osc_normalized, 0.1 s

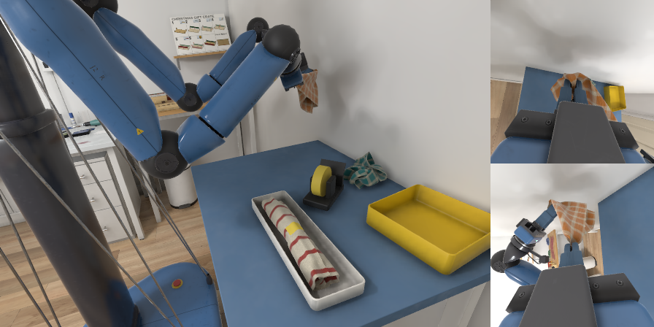R 579 6 300, 44 79 -42, 9 -51 -86, 2. L 697 142 292, 67 -29 -69, -3 -93 37, 9. Base. Camera 275 -688 397, 18 89 -42, 97 -24 -10

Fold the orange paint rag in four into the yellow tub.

[0.014, 0.012, 0.064, -0.008, 0.087, -0.028, 1.00, 0.013, -0.014, -0.036, -0.016, -0.007, 0.007, 0.88, 0.000, 0.000, 0.000]
